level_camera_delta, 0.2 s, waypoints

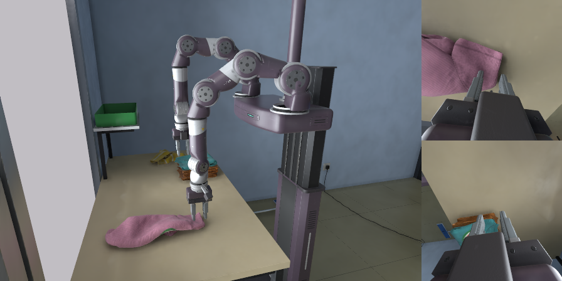R -135 438 1195, 1 100 0, -96 1 -27, 36. L -46 603 901, 0 100 -1, 97 0 26, 37. Base. Camera 639, 0 30 95, 100 0 0

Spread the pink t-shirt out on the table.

R500500500499501500500 L501519496500499500500 B500501500
